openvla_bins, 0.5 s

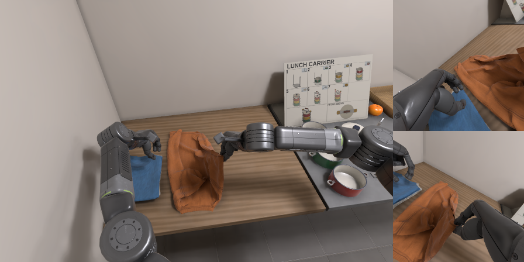R 97 88 786, -20 73 66, -15 -68 72, 0, tips 15 39 125, 22 48 125, 7 48 126, -10 43 56, -22 42 51. L -154 80 838, 24 70 67, -17 71 -68, 22, tips 15 -28 124, 24 -65 125, 6 -66 125, -10 -40 66, -22 -39 59. Base. Camera 764, -4 -72 -69

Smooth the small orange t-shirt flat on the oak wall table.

142 134 138 128 129 129 0 128 128 128 128 128 128 128 128 128 128 128 128 128 128 128 128 128 128 128 128 128 59 128 128 128 128 128 128 128 128 128 128 128 128 128 128 128 128 128 128
